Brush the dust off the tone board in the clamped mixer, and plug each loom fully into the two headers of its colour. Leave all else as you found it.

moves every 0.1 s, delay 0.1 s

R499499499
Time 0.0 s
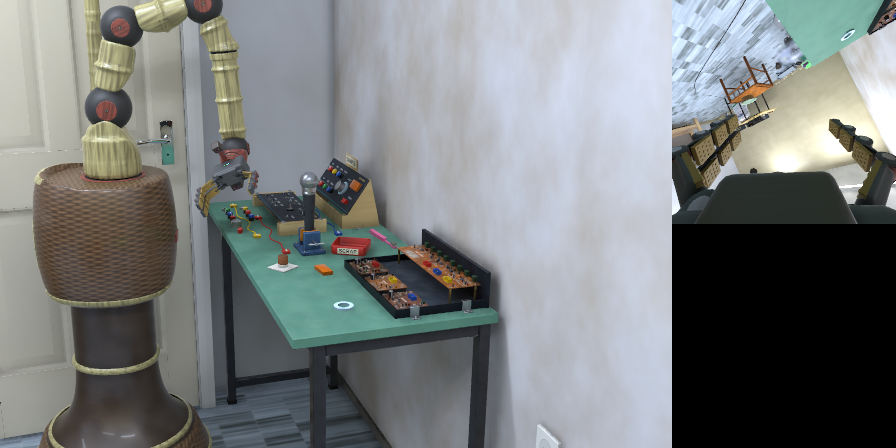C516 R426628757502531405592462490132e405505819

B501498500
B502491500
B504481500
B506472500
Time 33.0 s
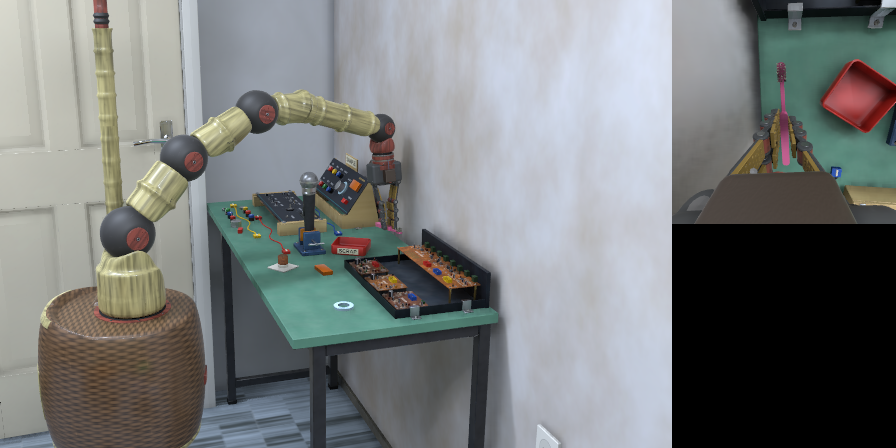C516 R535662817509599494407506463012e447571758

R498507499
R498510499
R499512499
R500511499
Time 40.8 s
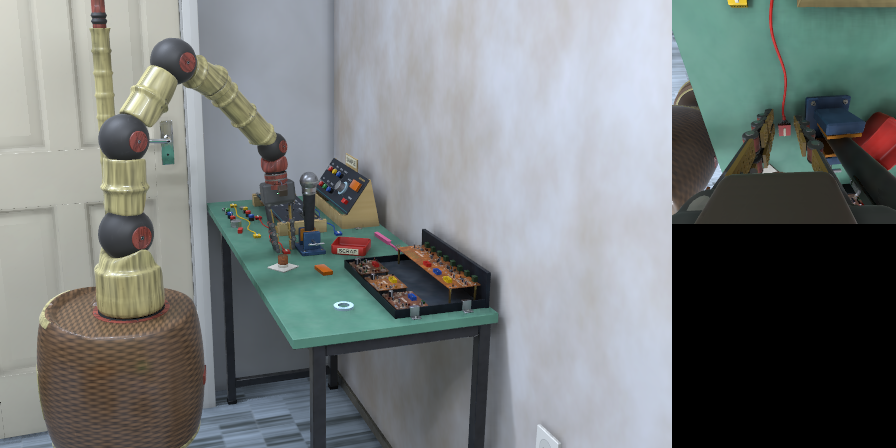C516 R460670796510599494594493532032e401537736

hold
hold
R499501499500500499500
hold
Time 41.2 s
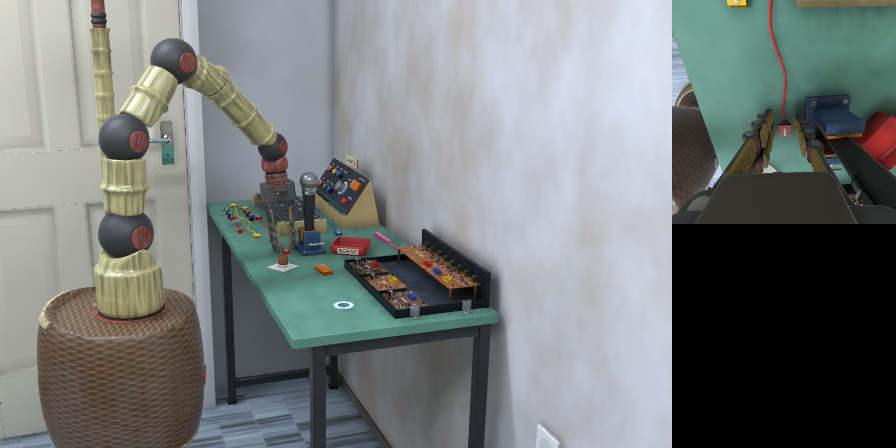C516 R460670796509599494595493532032e401537736

hold
hold
hold
hold
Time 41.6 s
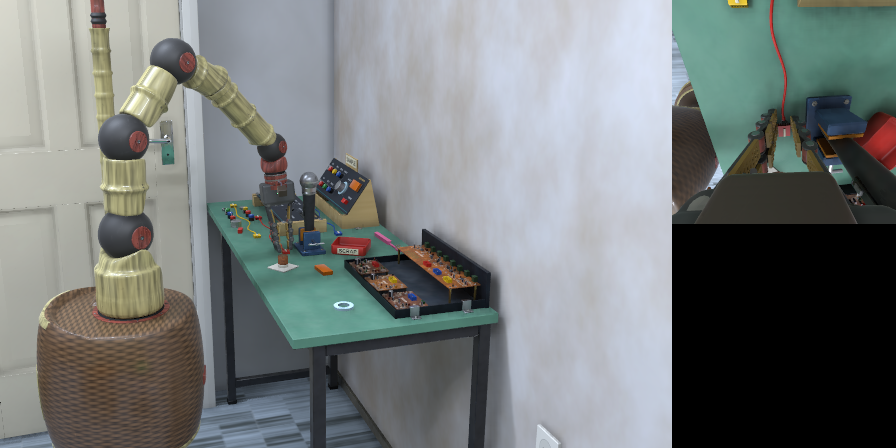C516 R460670796510599494595493532021e401537736

hold
hold
hold
R498488498502500500500
R496474497504499501500
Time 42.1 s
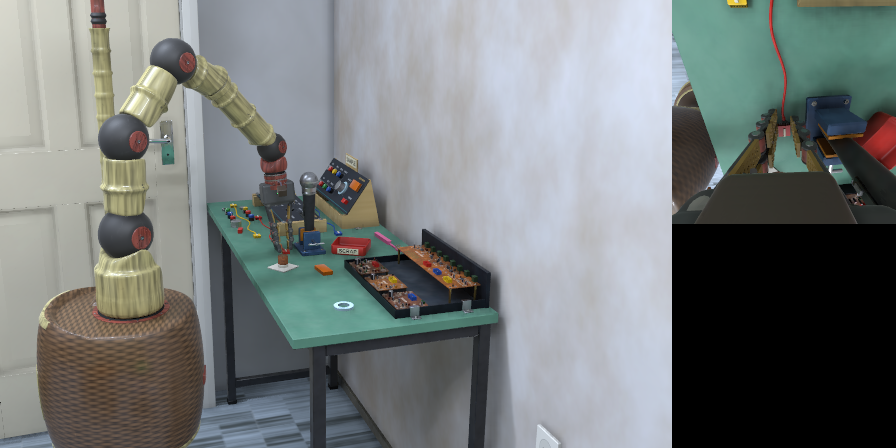C516 R460670796510599494595493532021e400537735

R493457496505499501500
R491447495506500502500
R491442496507500503500
R493442496509499504500
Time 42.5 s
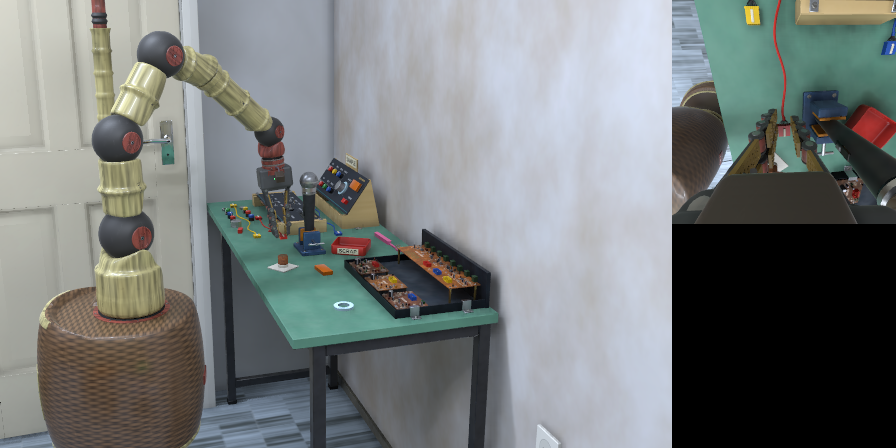C516 R457652794508600502595492531021e391531723

R496442496512499506500
R498441496515499507500
R499440496516499507500
R499441496516500507500
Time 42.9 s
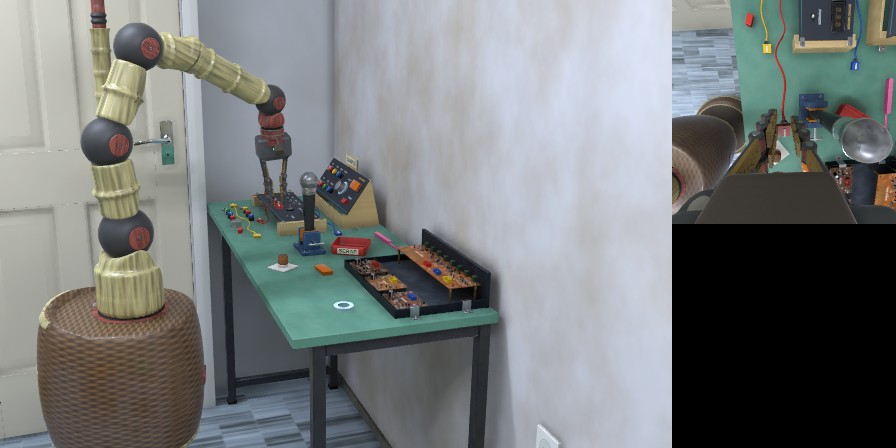C516 R456629793500598520595493531021e383527711

R500441496516500507500
R500441496517499507500
R500441496517499508500
R500441496517499508500
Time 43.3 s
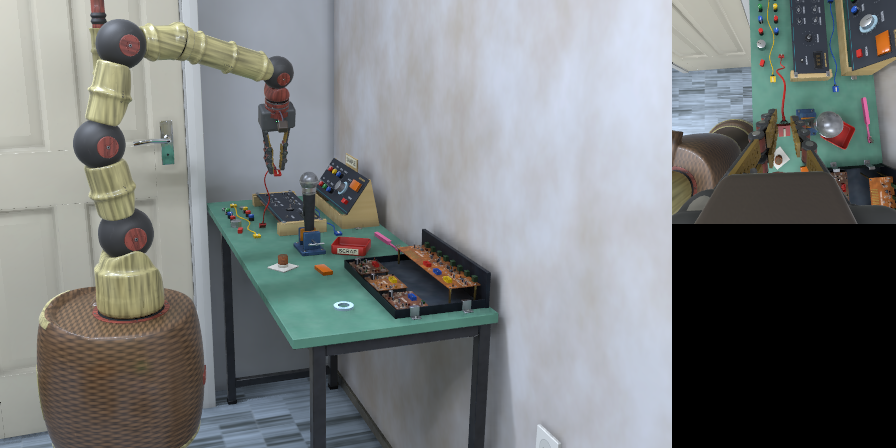C516 R456605792490590543595496531021e377525705

R500441496517499507500
R499441496517499507500
R499444493517499507500
R500450488515499507500
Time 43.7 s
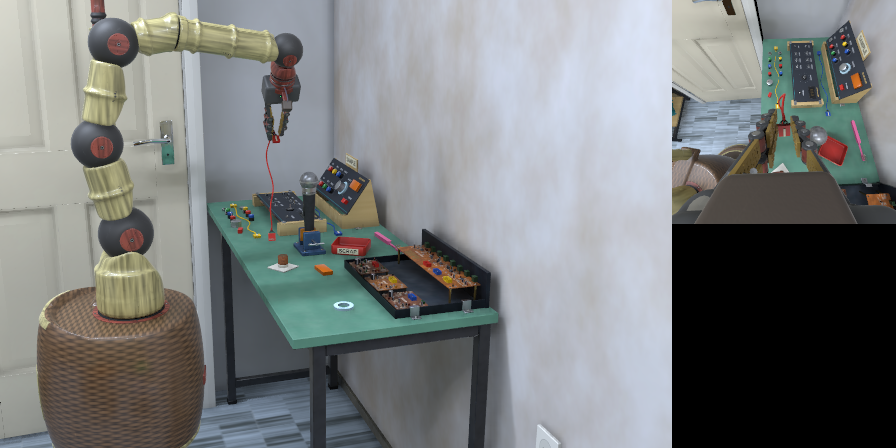C516 R456581791481576563595498531021e374525704

R501465476512500506500
R502479464508500504500
R503492452
R504500445
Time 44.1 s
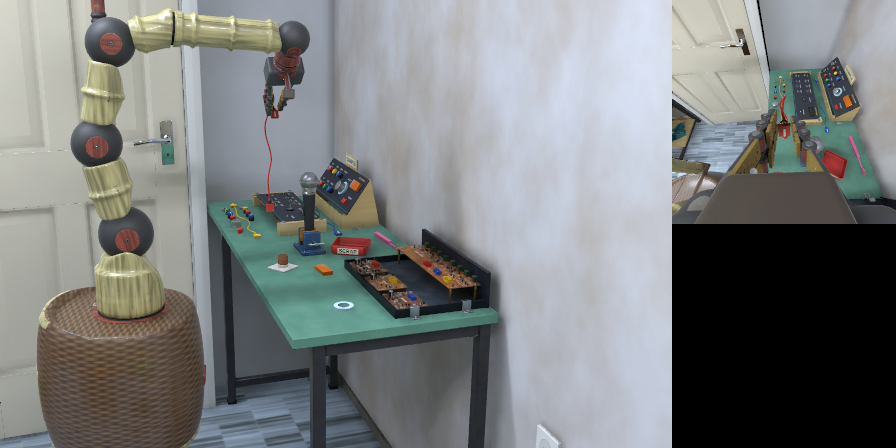C516 R457569780476564573595500531021e372525703

R505505442500500501500
R505506441
R504506441
R504506441
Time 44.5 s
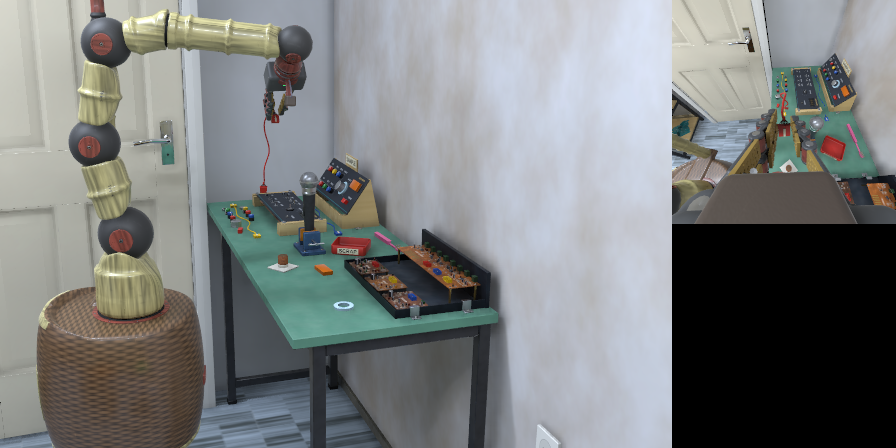C516 R459570757477562575595499530021e372525704

R504506442
R504507442500500501500
R504512445
R505518448
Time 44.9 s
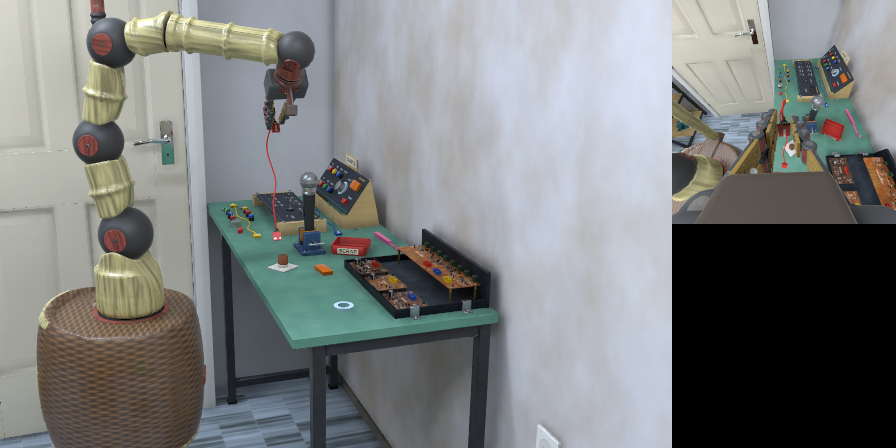C516 R461572734477562575595499530021e377525703

R506528456
R508538462
R509542464
R510539461500500501500
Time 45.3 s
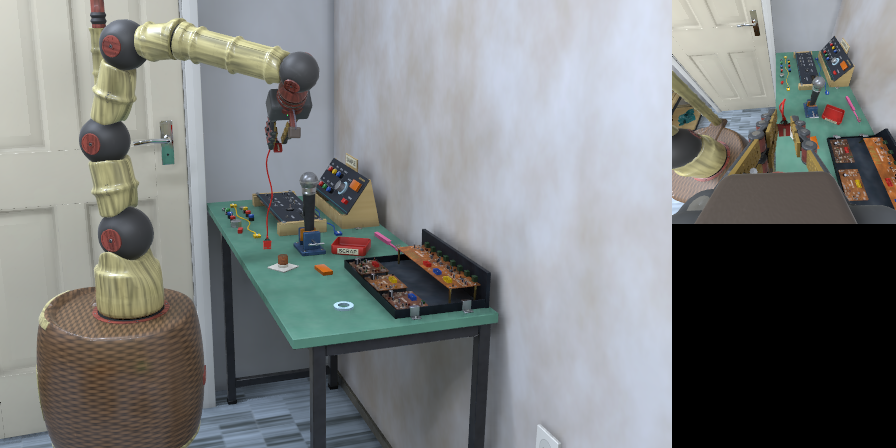C516 R465585717476561575595499530021e386527699

R511533456
R513528453499500500500
R513527452
R513528454
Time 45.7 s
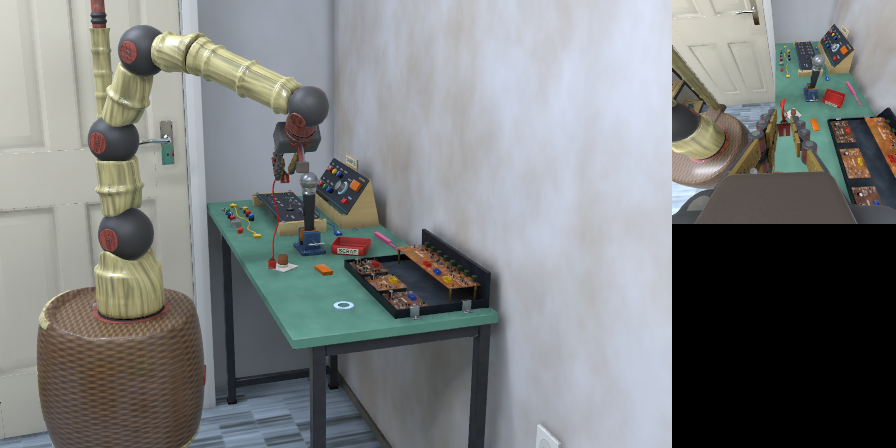C516 R470597699477561576595499530021e399530691

R511532458
R510535461
R509538464
R510539465
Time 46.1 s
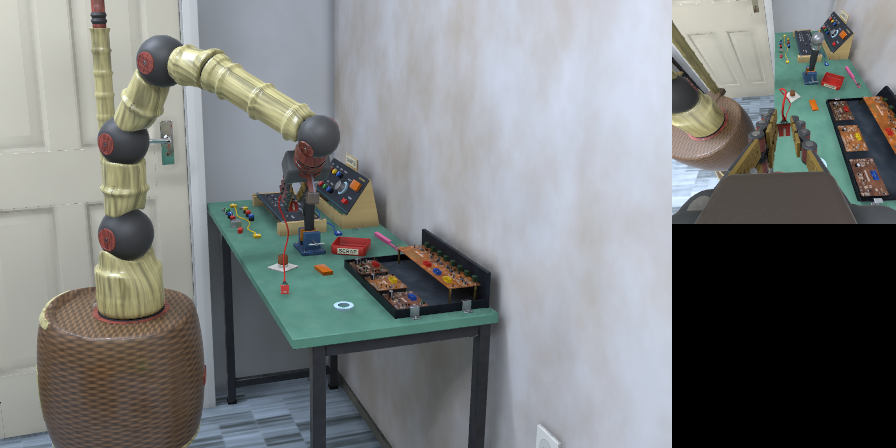C516 R476610682477561576595499530021e410536681

R510539466
R509539467
R507539471
R506540475500500501500
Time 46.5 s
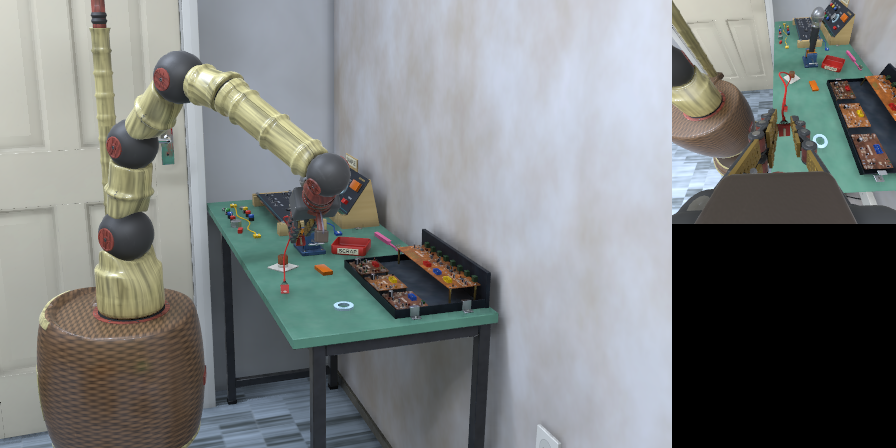C516 R481628666476561576595499530021e420544670

R504541481501500501500
R503542486502500501500
R502542490503500501500
R502541491503500501500
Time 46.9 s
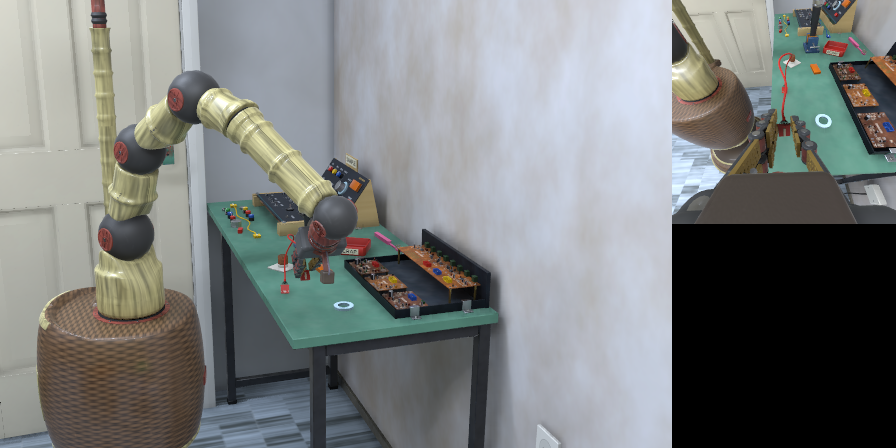C516 R483643660476558578595500530021e429553661

R502540491503500501500
R501538492502500501500
R500534494502500501500
R500528495
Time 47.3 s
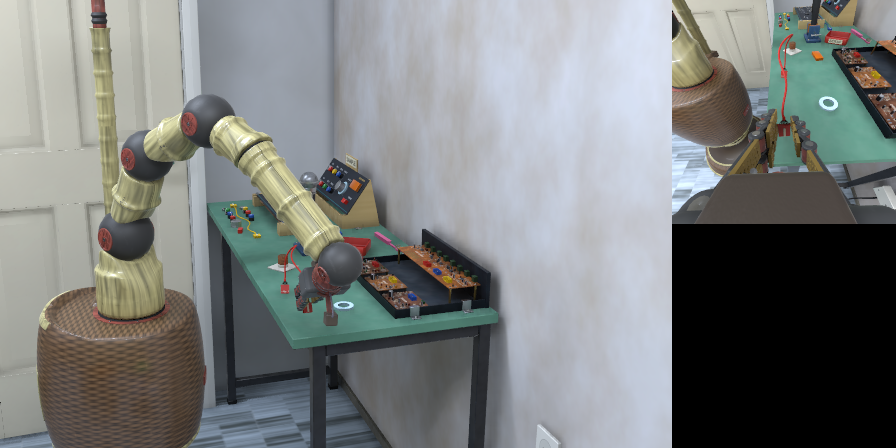C516 R484662655474553581595500530021e436564653

R501519496499500499500
R501511497497500499500
R501506496494500498500
R503506494491501497500
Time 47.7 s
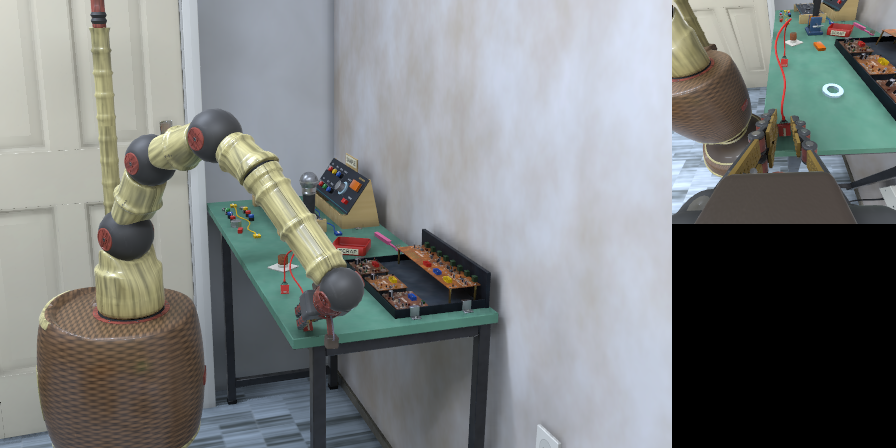C516 R484666654474554580595500531021e438567652

R502505495488501496500
R501503497485501495500
R500501501482500494500
R499500503481500494500
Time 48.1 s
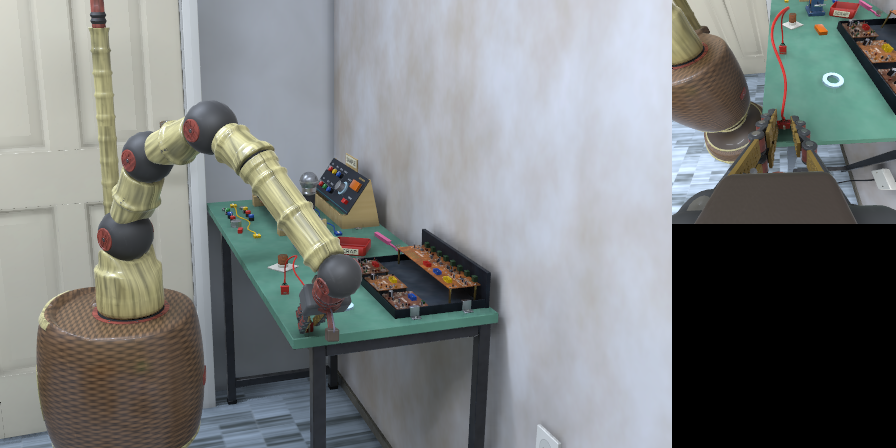C516 R485667652478570568595500530020e433559658

R499500503481500494500
R500500502482500494500
R500500501484500495500
R500500501487500496500
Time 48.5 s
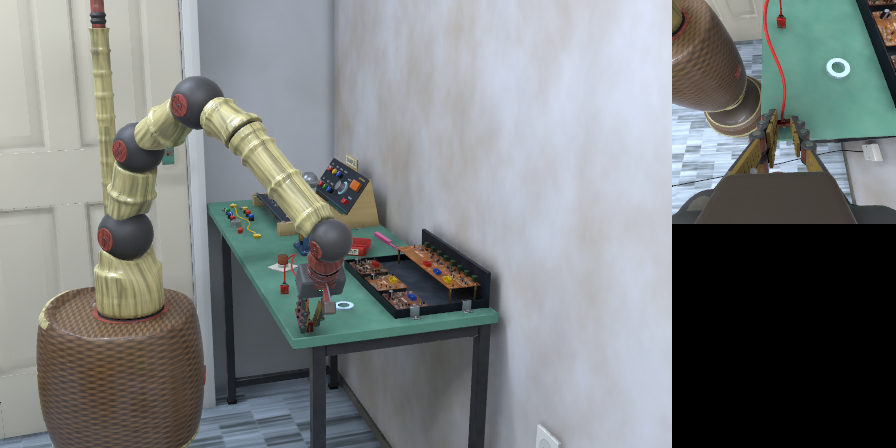C516 R484667653484586549595500530020e425550668

R500500501
R500500500497500499500
R500500500499500499500
hold
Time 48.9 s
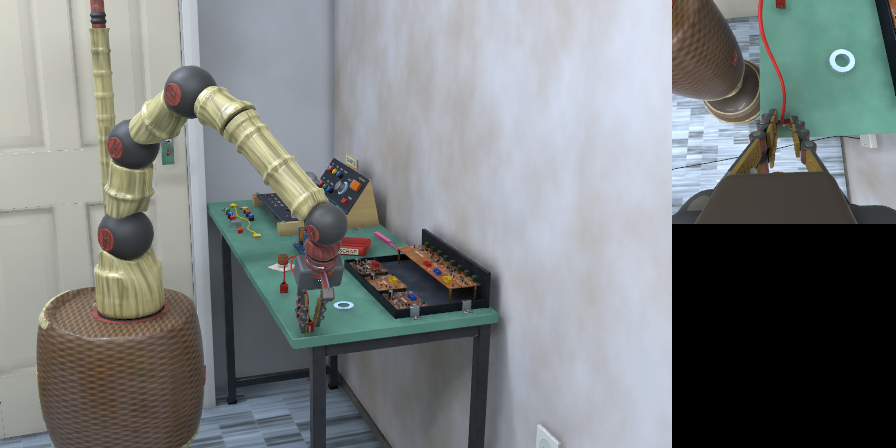C516 R484667653485589544595501530019e423548671

hold
hold
hold
hold
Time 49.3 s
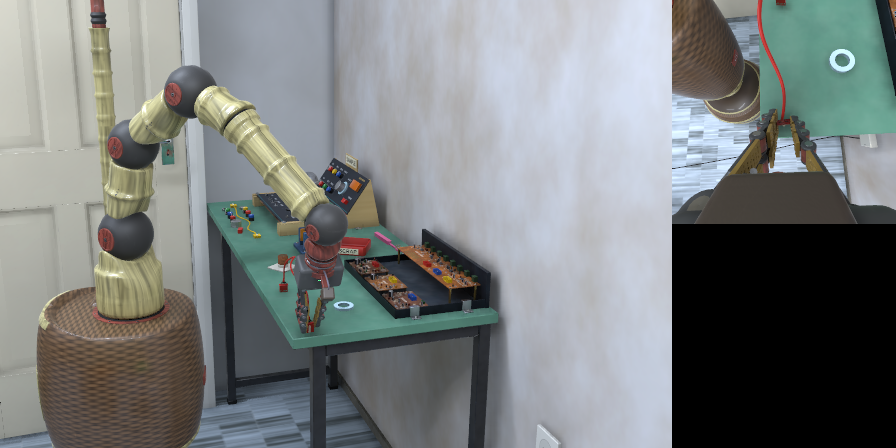C516 R484667653485589544595500531019e423548671

hold
hold
hold
hold
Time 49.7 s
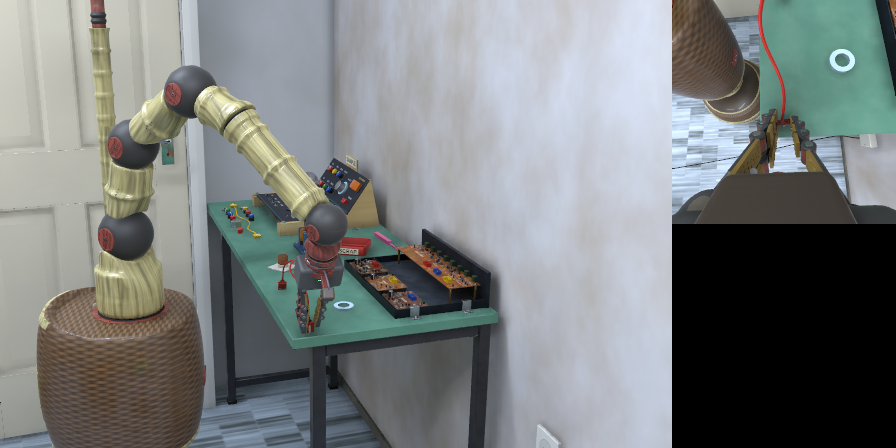C516 R484667653486589544595500531019e423548671

hold
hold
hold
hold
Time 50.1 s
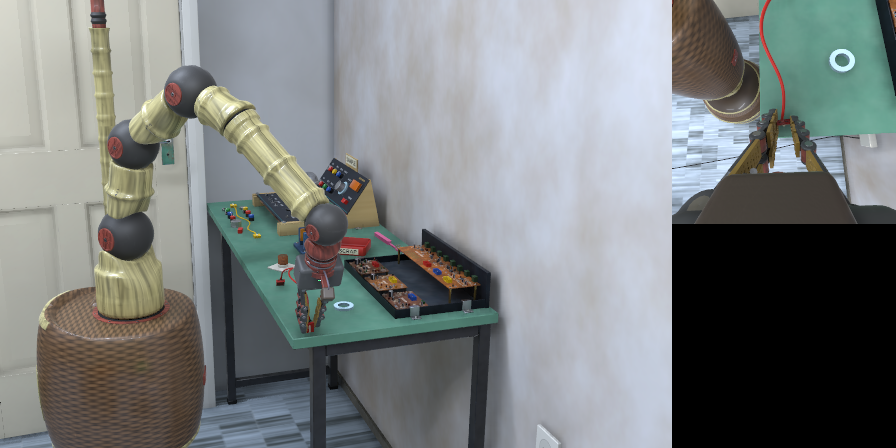C516 R484667653486589544595500531019e423548671

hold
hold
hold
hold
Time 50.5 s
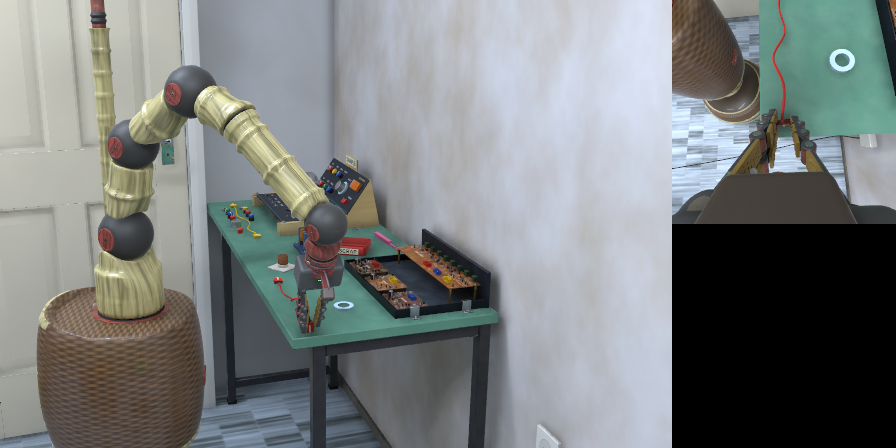C516 R485667653486589544595500531019e423548671

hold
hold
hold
R501494502499504499500
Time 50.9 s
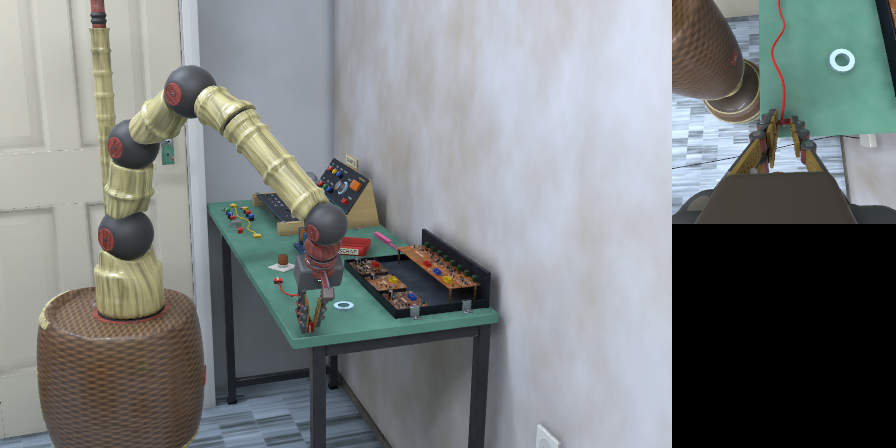C516 R485667653486589544595500530019e423548671

R503488504500507499500
R509481508500511499500
R516479512500515500500
R524480518500518500500
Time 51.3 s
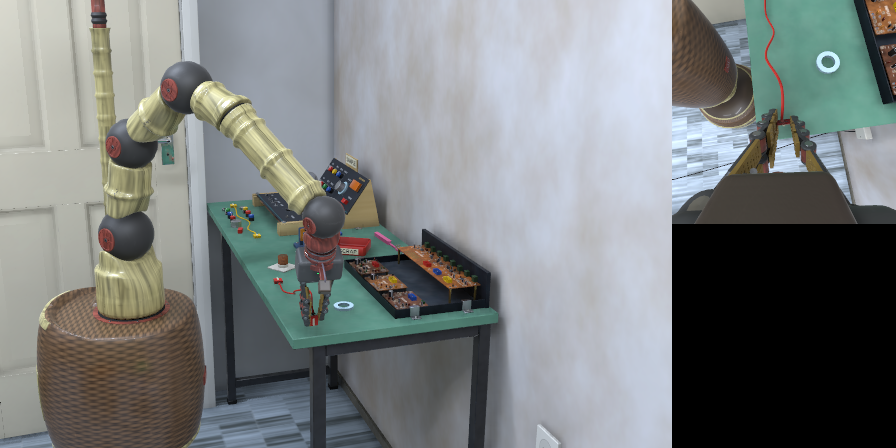C516 R490660657494589545599500513019e420545674

R530484522501519500500
R533486525501520500500
R534488527501520499500
R532489530501521499500
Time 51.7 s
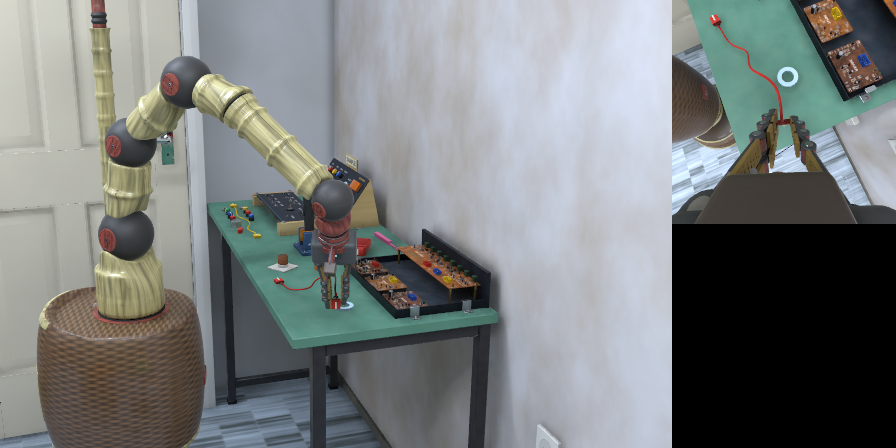C516 R504656667507589546599500485019e420543678

R529490533501521499500
R526491536501520499500
R523493539501520499500
R522494540500520499500
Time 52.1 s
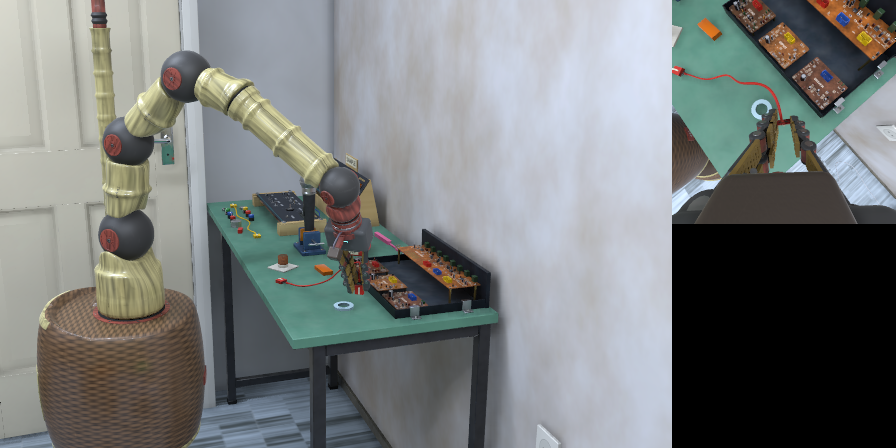C516 R513653680518589543592500460019e417540685

R521494541501520499500
R519494542501520499500
R516495544501520500500
R512496546501520500500
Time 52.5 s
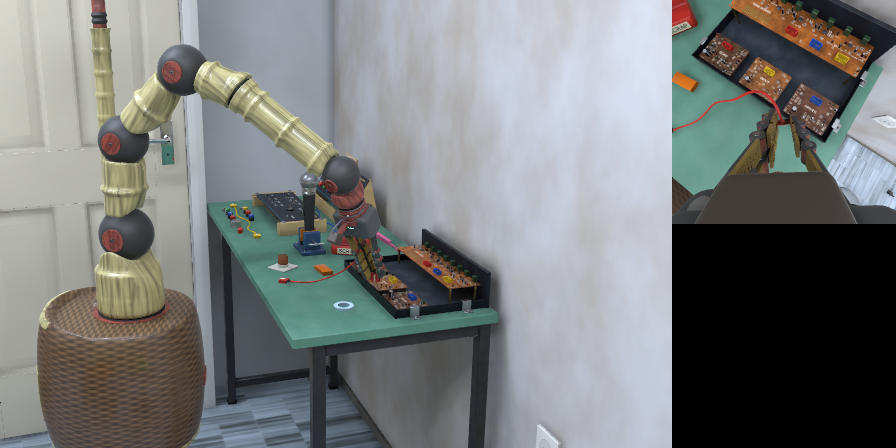C516 R522652697530588536577501436019e414538694

R508496547501520499500
R505497547501520499500
R504498548501520499500
R502498548501520500500
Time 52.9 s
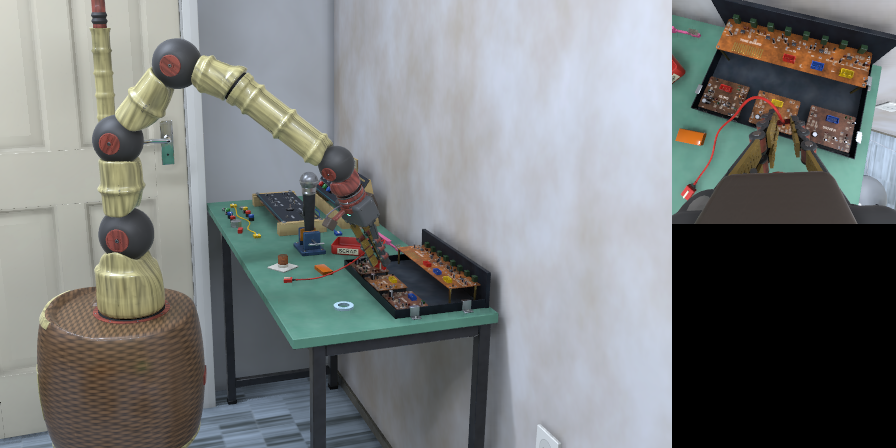C516 R525651716539588526555501416019e409535702

R499498548501519500500
R496498547501518500500
R493500546501517500500
R492501543501514500500
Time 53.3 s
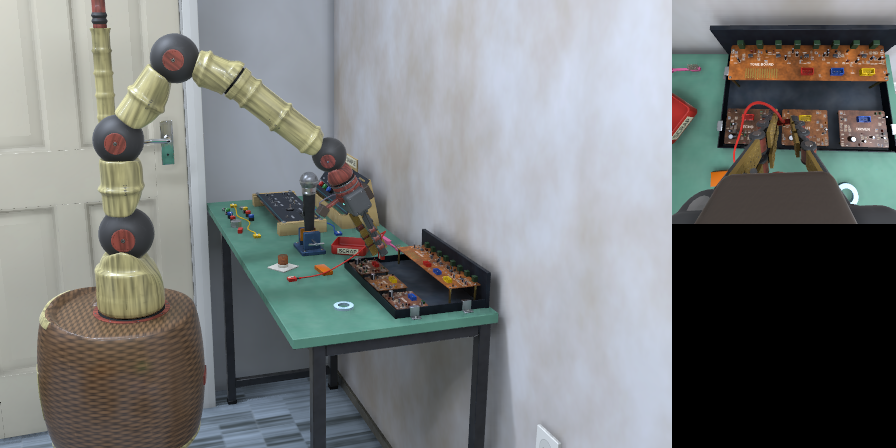C516 R523652738545588514529500404019e407533710

R493502540502510500500
R496504532502506500500
R498505523501503500500
R499503512
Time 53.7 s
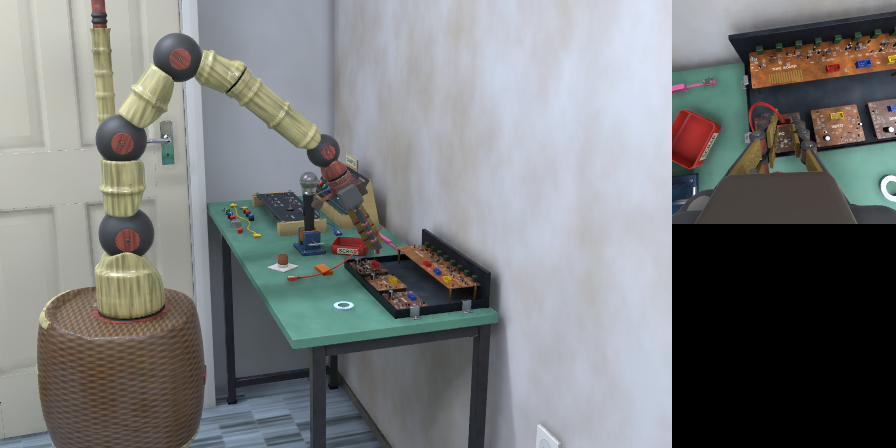C516 R522654750546588511521501402019e408534715

hold
hold
hold
hold
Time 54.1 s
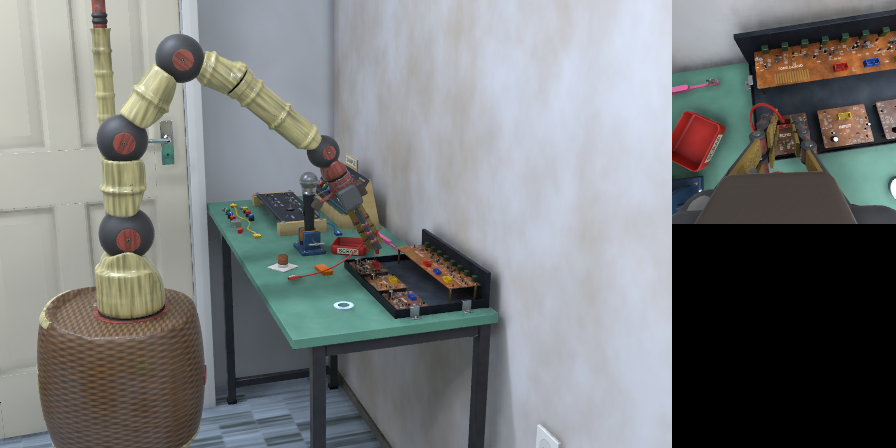C516 R522654751546588511521501402019e409534715

hold
hold
R497505499
R495512499
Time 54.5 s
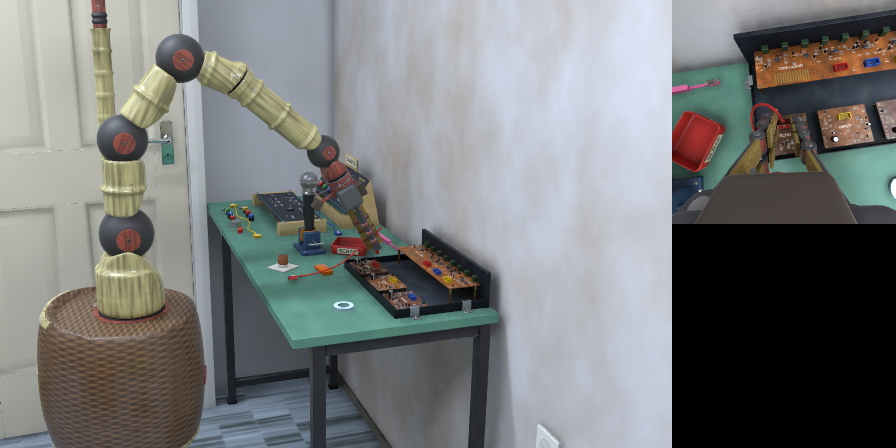C516 R521656751546588511521501402019e409534715

R495514499500500499500
R498509499
R499504499
R500503499
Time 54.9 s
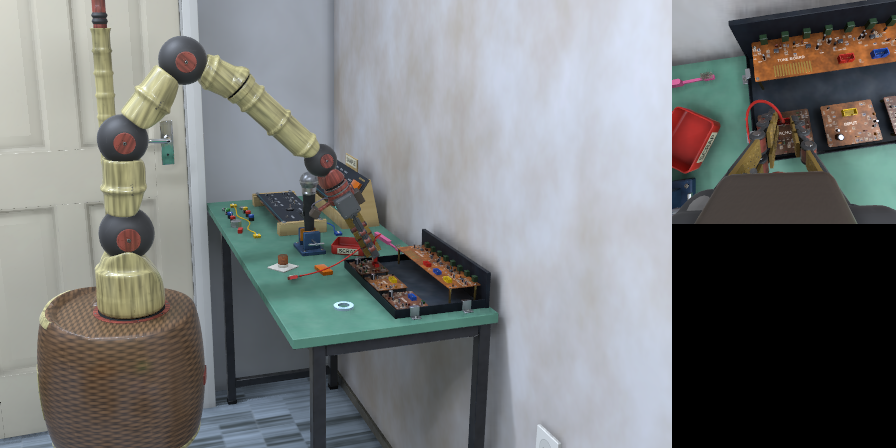C516 R521660751547588511521501402019e410535716

R501502500
R502502500
R500502499
R499503499
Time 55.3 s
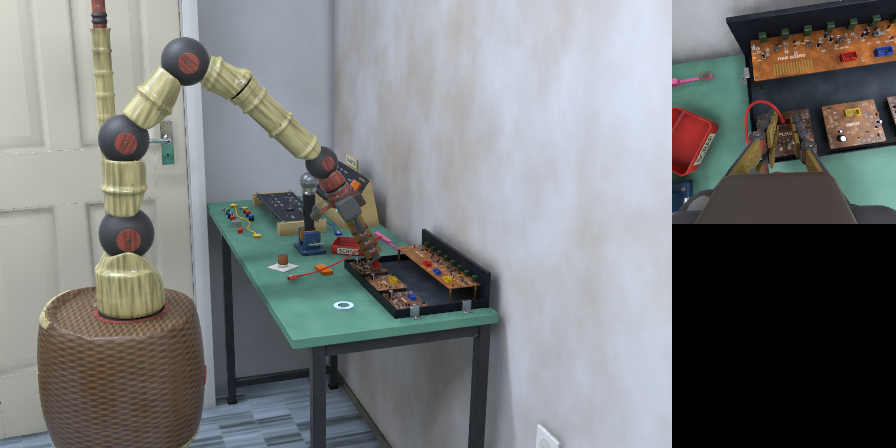C516 R521661751547587511521501402019e412536717

R498507498
R498512498
R497516497
R497519496
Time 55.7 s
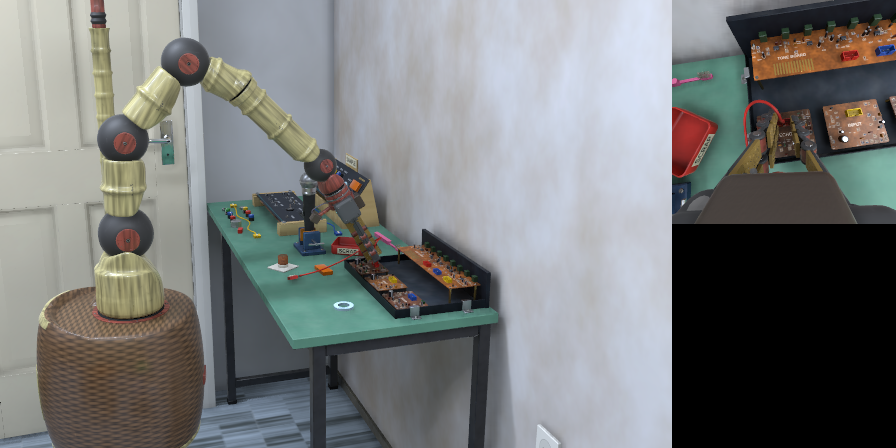C516 R521663751548587512521501402019e412536717

R496517496
hold
hold
hold
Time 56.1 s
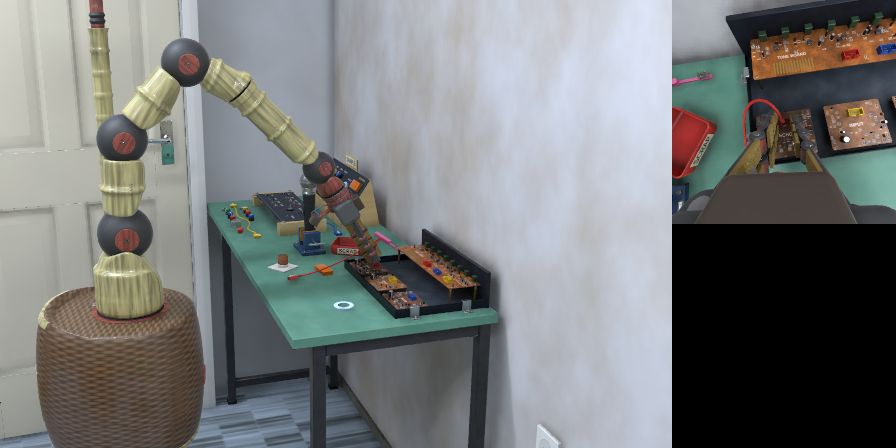C516 R521663751549586512521502402019e413537717

R498507498
R499499499498500503513
R499497499
hold
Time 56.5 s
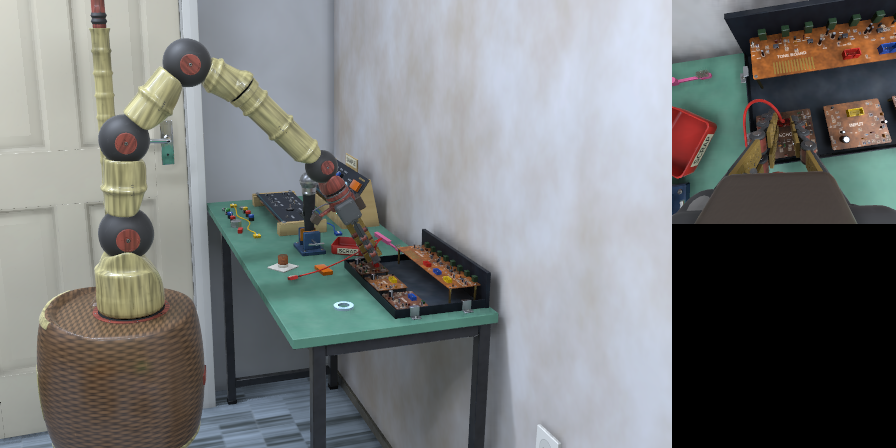C516 R521663751547588511521501402019e413536717

hold
hold
hold
hold
